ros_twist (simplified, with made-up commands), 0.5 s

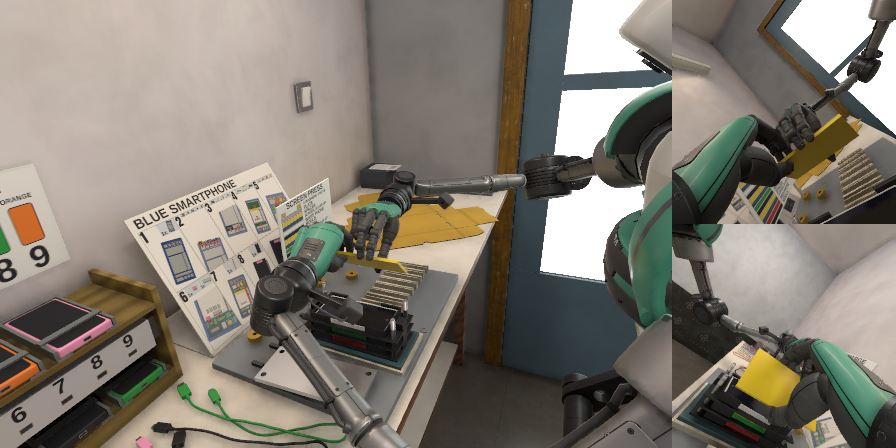R 476 -23 152, 0 71 -71, -2 71 71, 60, tips 15 9 125, 24 85 125, 6 85 125, -10 40 59, -21 39 53. L 520 5 169, 14 -80 -59, 3 60 -80, 1, tips 14 -40 124, 23 -56 125, 5 -55 125, -10 -43 56, -22 -41 51. Base. Camera 198 558 494, 47 -79 -38, -87 -48 -9

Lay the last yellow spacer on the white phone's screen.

right_twist: {linear: {x: 0.000, y: 0.000, z: 0.000}, angular: {x: 0.00, y: 0.00, z: 0.00}}
right_gripper: {position: 0.045}
right_thumb: {thumb_x: 0.001, thumb_y: 0.008, thumb_z: -0.002}
right_index: {index_x: 0.000, index_y: -0.005, index_z: -0.001}
right_middle: {middle_x: 0.000, middle_y: -0.003, middle_z: -0.001}
right_ring: {ring_x: -0.001, ring_y: 0.004, ring_z: -0.005}
right_little: {little_x: -0.001, little_y: 0.003, little_z: -0.002}
left_twist: {linear: {x: 0.000, y: 0.000, z: 0.000}, angular: {x: 0.00, y: 0.00, z: 0.00}}
left_gripper: {position: 0.017}
left_thumb: {thumb_x: -0.001, thumb_y: 0.039, thumb_z: 0.008}
left_index: {index_x: 0.001, index_y: -0.025, index_z: 0.004}
left_middle: {middle_x: 0.000, middle_y: -0.025, middle_z: 0.005}
left_ring: {ring_x: 0.001, ring_y: 0.001, ring_z: 0.003}
left_little: {little_x: 0.001, little_y: 0.006, little_z: 0.006}
cmd_vel: {linear: {x: 0.000, y: 0.000}, angular: {z: 0.000}}
